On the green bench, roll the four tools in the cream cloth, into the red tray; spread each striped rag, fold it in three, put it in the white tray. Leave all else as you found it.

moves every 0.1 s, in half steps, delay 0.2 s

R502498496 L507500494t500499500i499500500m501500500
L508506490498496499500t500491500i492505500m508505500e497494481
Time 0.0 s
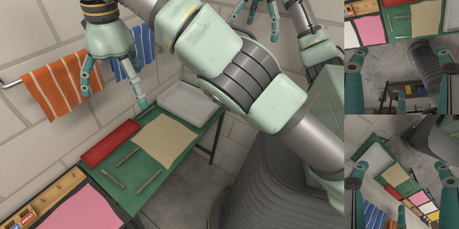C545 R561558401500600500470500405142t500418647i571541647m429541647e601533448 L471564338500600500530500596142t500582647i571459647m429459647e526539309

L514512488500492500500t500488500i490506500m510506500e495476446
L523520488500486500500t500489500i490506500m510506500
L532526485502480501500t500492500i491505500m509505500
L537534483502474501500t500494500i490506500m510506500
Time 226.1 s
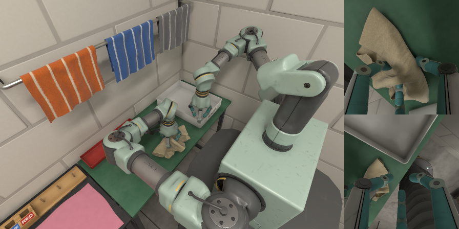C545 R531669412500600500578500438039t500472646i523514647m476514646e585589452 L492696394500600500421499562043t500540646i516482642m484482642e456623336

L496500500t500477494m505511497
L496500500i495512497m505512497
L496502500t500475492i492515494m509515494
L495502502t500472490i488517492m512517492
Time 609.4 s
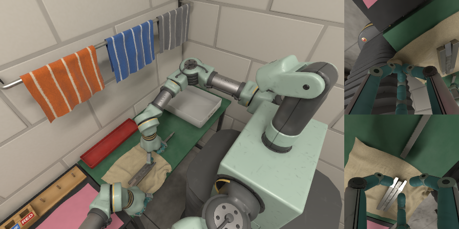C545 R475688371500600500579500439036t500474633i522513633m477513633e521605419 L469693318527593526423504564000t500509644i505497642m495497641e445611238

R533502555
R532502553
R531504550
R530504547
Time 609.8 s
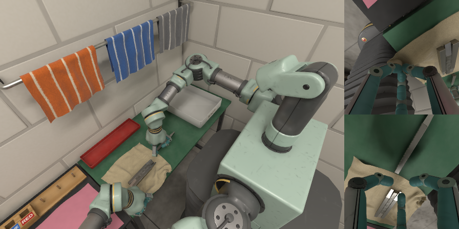C545 R480689380500600500578500438036t500474633i522513633m477513633e528605427 L469693318527593526423504564000t500509644i505497642m495497641e445611238

R529506545
R526508541
R522514535
R518520529
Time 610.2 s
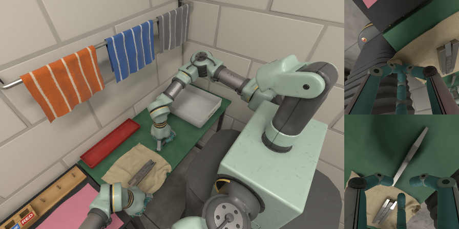C545 R485691389500600500578500438036t500474633i522513633m477513633e534605432 L469693318527593526423504564000t500509644i505497642m495497641e445611238

R515524521
R512522514
R508514508
hold
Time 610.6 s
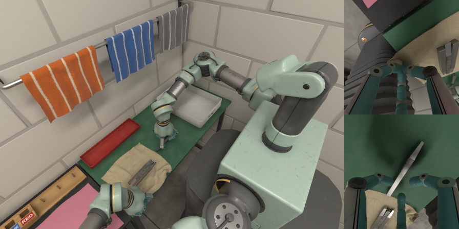C545 R487694392500600500579500438036t500474633i522513633m477513633e537608435 L469693318527593526423504564000t500509644i505497642m495497641e445611238

hold
hold
R504502502
R504506502
R504510502
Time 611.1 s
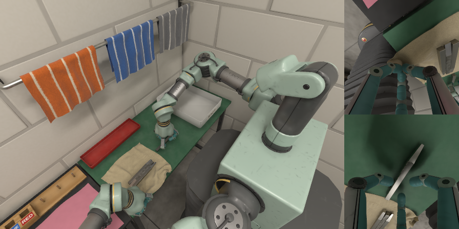C545 R487695393500600500579500438036t500474633i522513633m477513633e537608435 L469693318527593526423504564000t500509644i505497642m495497641e445611238

R504512500
R504512500
R504510500
R503506499
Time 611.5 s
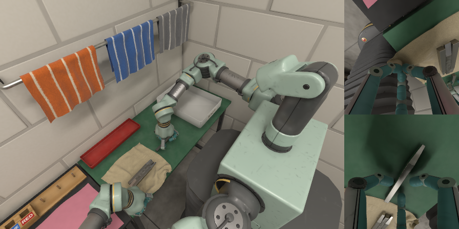C545 R488698393500600500578500438036t500474633i522513633m477513633e537610435 L469693318527593526423504564000t500509644i505497642m495497641e445611238

hold
hold
hold
hold
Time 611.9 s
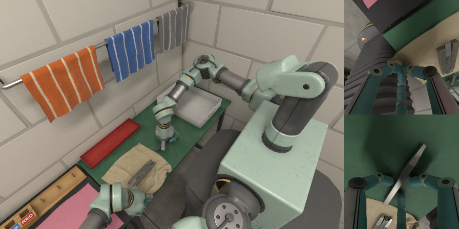C545 R488699393500600500578500438036t500474633i522513633m477513633e537611435 L469693318527593526423504564000t500509644i505497642m495497641e445611238

R502498501
R502500501
R502502501
R504504502
R504504502
R502504501
R502504501498500499500
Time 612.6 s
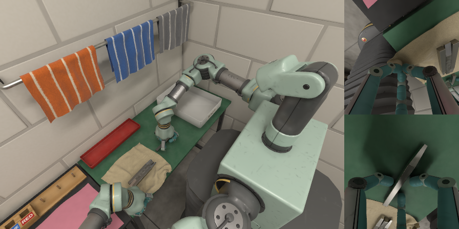C545 R488700393500600500579500438036t500474633i522513633m477513633e537611435 L469693318527593526423504564000t500509644i505497642m495497641e445611238

hold
hold
R503500499
hold
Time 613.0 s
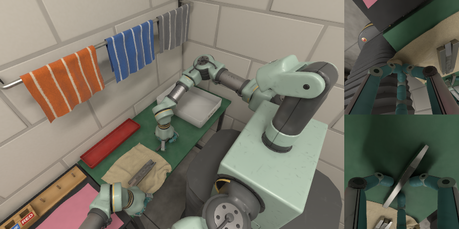C545 R487700393500600499578500438036t500474633i522513633m477513633e537612435 L469693318527593526423504564000t500509644i505497642m495497641e445611238

hold
Rt500505500i496498500m505498500
hold
Ri496498500
R504500500t500503500i496498500m504497500
Rt500503500i496498500m504497500
Rt500503500i496498500m504497500
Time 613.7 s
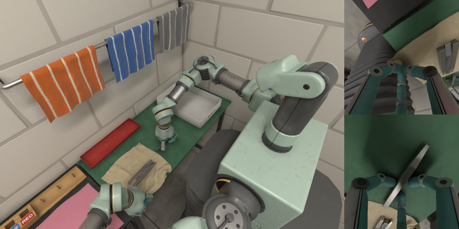C545 R487700393500600499579500438027t500478633i518511632m482511633e536612435 L469693318527593526423504564000t500509644i505497642m495497641e445611238

Rt500498500i496497500m504498500
Ri496497500m504498500
Ri496497500m504498500
Ri496498500m504498500
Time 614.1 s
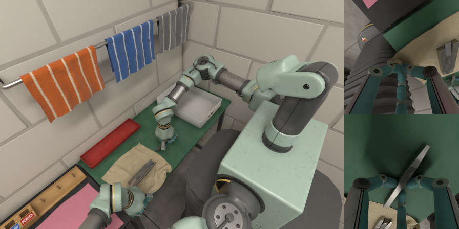C545 R488700393500600499579499438019t500479632i513508632m487508632e537612435 L469693318527593526423504564000t500509644i505497642m495497641e445611238

Ri496498500m504498500
Ri496498500m504498500
Ri496498500m504497500
Ri501500500m504497500
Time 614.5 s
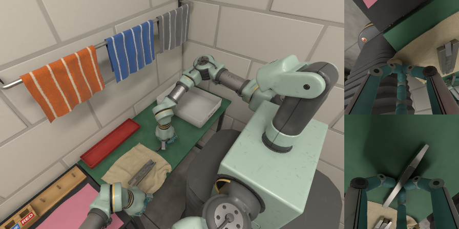C545 R488700393500600499579499438014t500478632i510506632m490506632e537612435 L469693318527593526423504564000t500509644i505497642m495497641e445611238

Rm504497500
Rt500503500i499499499m501499499
Rt500505499i495497498m502498498
Rt500507497i492496495m505497495
Rt500507497i493496495m506495494
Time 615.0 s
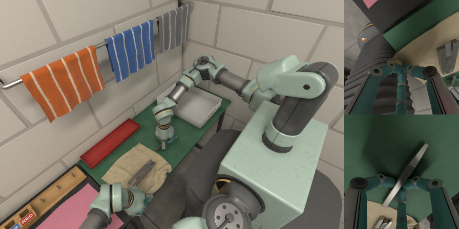C545 R488700393500600499579499438010t500478632i509505632m494504633e537612435 L469693318527593526423504564000t500509644i505497642m495497641e445611238

Ri493495495m507495494
Rm506495495
hold
hold
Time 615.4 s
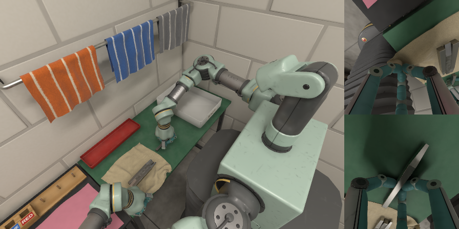C545 R488700393500600499579499438008t500480632i506505631m494504632e537612435 L469693318527593526423504564000t500509644i505497642m495497641e445611238

R503494499
R503488499
R503480499502498501500
R502474501
R502470501
R503470499
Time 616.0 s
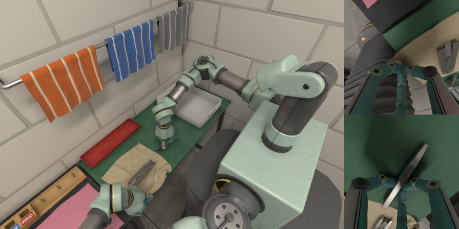C545 R488699393500600500579500438008t500480632i506505632m494505632e536611435 L469693318527593526423504564000t500509644i505497642m495497641e445611238

R503472499
R504478500
hold
hold
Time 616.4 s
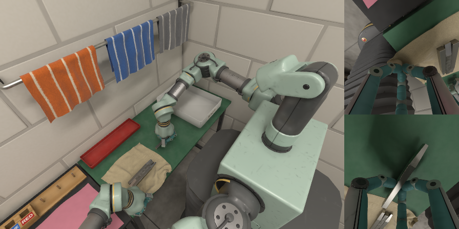C545 R488695393500600500579500439008t500480632i506505632m494505632e537608435 L469693318527593526423504564000t500509644i505497642m495497641e445611238

hold
hold
R498494495
R494492489
R488488477
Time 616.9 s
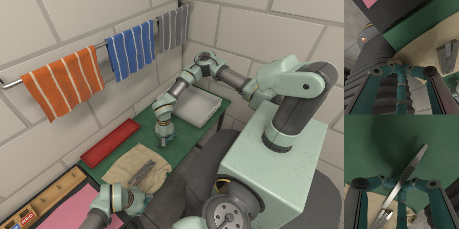C545 R488694393500600500579500439008t500480632i506505632m494505632e537607435 L469693318527593526423504564000t500509644i505497642m495497641e445611238

R484486471
R481484464500502500500
R478484460
R477486458
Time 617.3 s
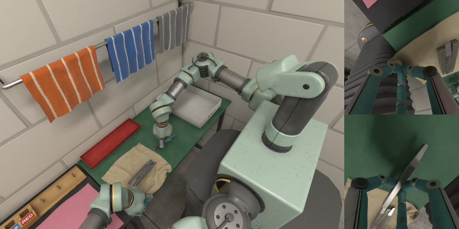C545 R484692387500600500579500438008t500480632i506505632m494505632e533607432 L469693318527593526423504564000t500509644i505497642m495497641e445611238

R476490455
R476494455
R477496456
R477496456
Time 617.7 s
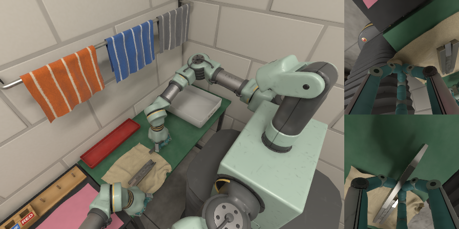C545 R480691381500600500579500438008t500480632i506505632m494505632e527607426 L469693318527593526423504564000t500509644i505497642m495497641e445611238

R478496454
R478496454499498502500
R478496454
R478496454
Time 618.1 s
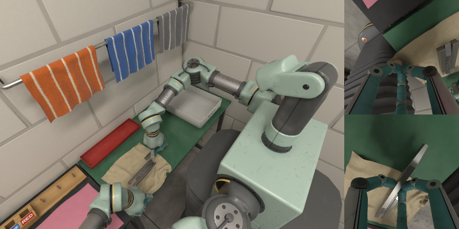C545 R476691373500600500579500438008t500480632i506505632m494505632e522608420 L469693318527593526423504564000t500509644i505497642m495497641e445611238

R478496454
R478496454
R478496454
R478496454
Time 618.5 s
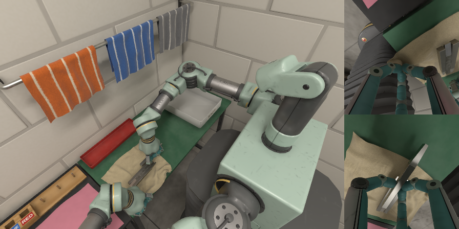C545 R471691364500600500579500439008t500480632i506505632m494505632e517609414 L469693318527593526423504564000t500509644i505497642m495497641e445611238

R478498454500498500500
R477498456
R477500456
R478502458
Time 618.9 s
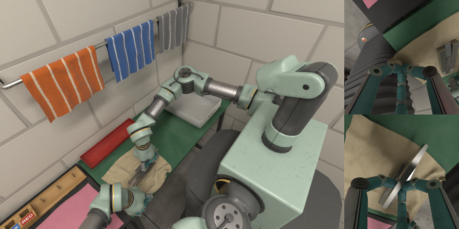C545 R467691357500600500579500439008t500480632i506505632m494505632e513610406 L469693318527593526423504564000t500509644i505497642m495497641e445611238

R481506462
R486506470
R490504478
hold
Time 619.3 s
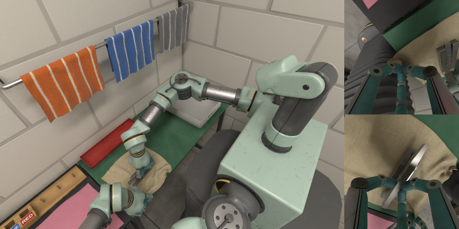C545 R463692350500600500580500439008t500480632i506505632m494505632e509611399 L469693318527593526423504564000t500509644i505497642m495497641e445611238

R500498496
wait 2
R504500500
R505502498
R505504498
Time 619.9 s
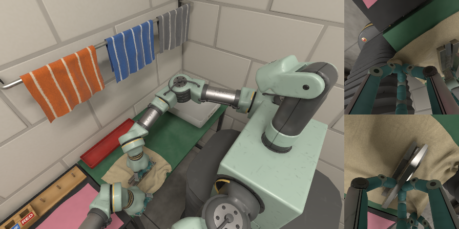C545 R462693349500600500580500439008t500480632i506505632m494505632e509612397 L469693318527593526423504564000t500509644i505497642m495497641e445611238

R505504498502500501500
R505506498
R506504496
R505502498
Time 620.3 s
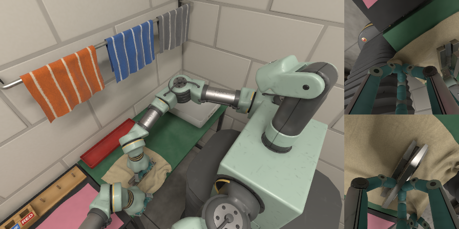C545 R462694348500600500580500439008t500480632i506505632m494505632e509613397 L469693318527593526423504564000t500509644i505497642m495497641e445611238

hold
hold
hold
hold
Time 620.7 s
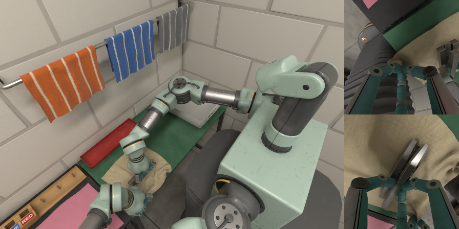C545 R463695348500600500580500439008t500480632i506505632m494505632e509613397 L469693318527593526423504564000t500509644i505497642m495497641e445611238

R504498500
R504500500
hold
R502502501
hold
R502502501
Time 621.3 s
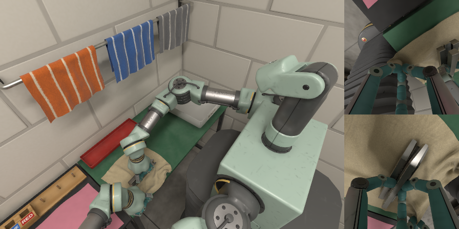C545 R463696348500600500580500439008t500480632i506505632m494505632e509614397 L469693318527593526423504564000t500509644i505497642m495497641e445611238

R504502500
R504502500
R504502500
hold
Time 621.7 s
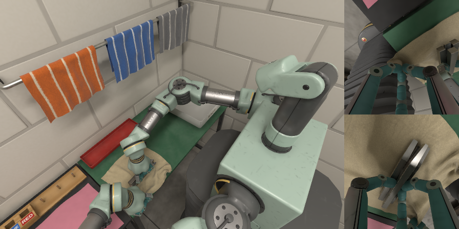C545 R463697348500600500580500439008t500480632i506505632m494505632e509614397 L469693318527593526423504564000t500509644i505497642m495497641e445611238

R504502502
hold
R502496501
hold
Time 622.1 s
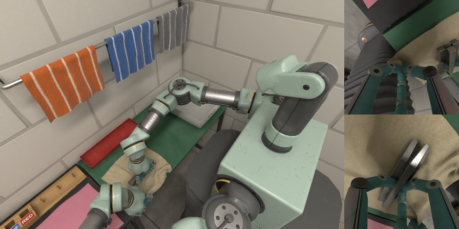C545 R463697348500600500580500439008t500480632i506505632m494505632e509615397 L469693318527593526423504564000t500509644i505497642m495497641e445611238

R502496501
hold
hold
hold
hold
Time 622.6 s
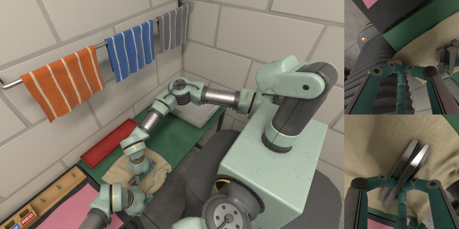C545 R463697348500600501580500439008t500480632i506505632m494505632e508615397 L469693318527593526423504564000t500509644i505497642m495497641e445611238

hold
Rt500503499i497498498m503498498
R504496502497500501500t500499500i500500501m499500500
Rt500498500i501501500m499501500
Rt500500499i501500500m500500499
Rt500499499i502501499m499501499
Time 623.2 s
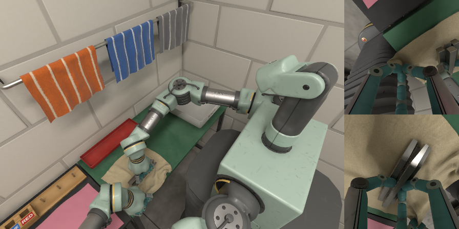C545 R463697348500600500580500439010t500478633i506505632m493505633e509615397 L469693318527593526423504564000t500509644i505497642m495497641e445611238

R503496499t500497500i503501500m497501500
Rt500490501i513507500m487507500
Rt500493501
Rt500498500
